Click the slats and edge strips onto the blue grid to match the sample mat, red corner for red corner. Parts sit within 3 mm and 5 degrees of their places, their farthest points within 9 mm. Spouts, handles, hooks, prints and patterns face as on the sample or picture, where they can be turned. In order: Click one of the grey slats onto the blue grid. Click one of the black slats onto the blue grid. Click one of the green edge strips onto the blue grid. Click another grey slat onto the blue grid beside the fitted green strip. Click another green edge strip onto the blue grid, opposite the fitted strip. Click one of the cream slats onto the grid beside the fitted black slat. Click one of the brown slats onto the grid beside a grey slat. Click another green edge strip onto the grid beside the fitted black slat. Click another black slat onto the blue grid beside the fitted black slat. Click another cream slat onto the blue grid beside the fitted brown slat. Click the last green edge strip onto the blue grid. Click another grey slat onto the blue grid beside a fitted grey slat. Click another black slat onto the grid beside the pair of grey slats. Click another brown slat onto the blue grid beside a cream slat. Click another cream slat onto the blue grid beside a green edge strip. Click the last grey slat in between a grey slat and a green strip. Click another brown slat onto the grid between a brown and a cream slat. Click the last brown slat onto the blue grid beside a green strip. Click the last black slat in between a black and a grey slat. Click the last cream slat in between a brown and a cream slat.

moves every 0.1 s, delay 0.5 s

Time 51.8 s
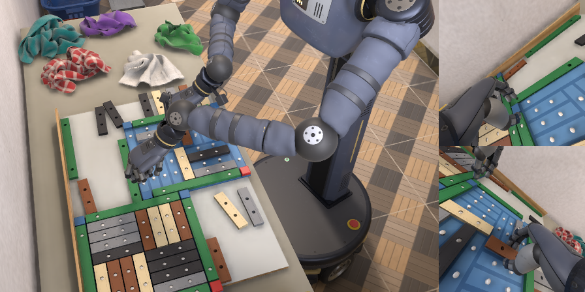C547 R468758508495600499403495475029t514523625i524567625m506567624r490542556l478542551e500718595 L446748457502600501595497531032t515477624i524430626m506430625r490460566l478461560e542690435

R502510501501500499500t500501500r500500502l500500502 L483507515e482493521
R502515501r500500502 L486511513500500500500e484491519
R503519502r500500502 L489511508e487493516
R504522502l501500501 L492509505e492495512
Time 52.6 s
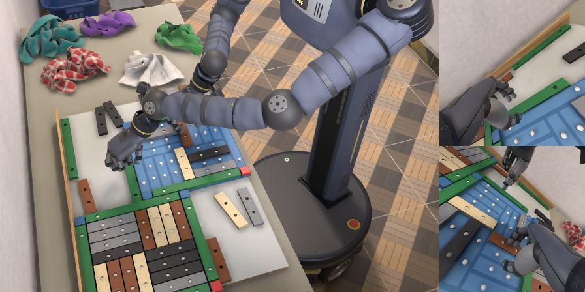C547 R472757509510600502404510475034t515521624i523569624m506570624r490541564l478540558e500718594 L432754471504600501595496530032t515477624i524429626m506429625r490460566l478461560e527685453

R494488506502497498500m501504502
R482484509500495500500i500503500
R472486514499493501500i500497499m500499499
R463490518499492502500m499498499
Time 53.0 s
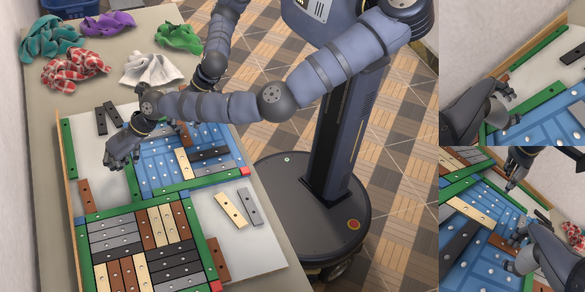C547 R472757509508600501403508475033t515522624i523568624m506569624r490540566l479540559e500718594 L431755472504600501595496530032t515477624i524429626m506429625r490460566l478461560e526685454

R455492522499492503500i500497499m499498499
R452491523499491503500
R451489524499491503500
R452487524498492503500
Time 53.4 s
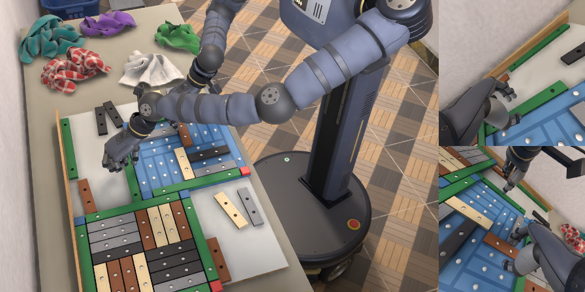C547 R468752512510599503405510470039t515522624i524576627m507575627r490540566l478539560e495714599 L430755471504600501595496530032t515477624i524429626m506429625r490460566l478461560e526685454

R457487521498492503500
R463488518498492503500e486474518
R472491513499493502500
R482495509499495502500
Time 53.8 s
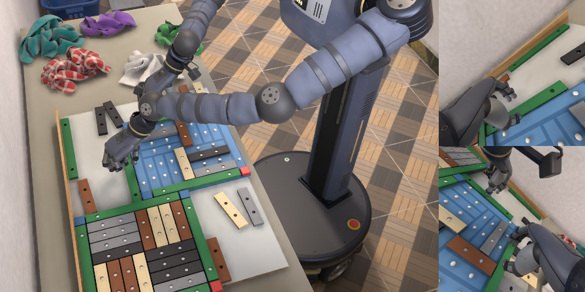C547 R449748521506600503409506458036t515521624i524572626m506573626r490540566l478539560e487703611 L430755471504600501595496530032t515477624i524429626m506429625r490460566l478461560e526685454

R492498504499497501500
hold
hold
L501507500500501499500
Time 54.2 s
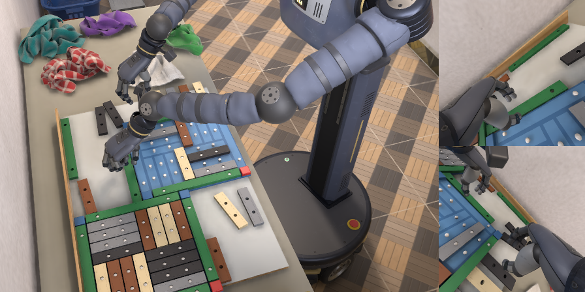C547 R430743531501600501416502446036t515521624i524572626m506573626r490540566l478539560e481693618 L430756471504600501595496530032t515477624i524429626m506429625r490460566l478461560e526685454

R500500500 L501513500
L501513500501501499500
L500508499
L498504499500500500500
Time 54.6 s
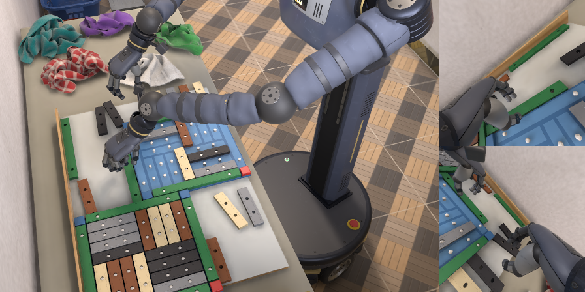C547 R428742532500600500417500444036t515521624i524572626m506573626r490540566l478539560e481691619 L430755471504600501595496530032t515477624i524429626m506429625r490460566l478461560e526685454

L495502499
L493501498t500499500
L491502497
L490502496t500496500
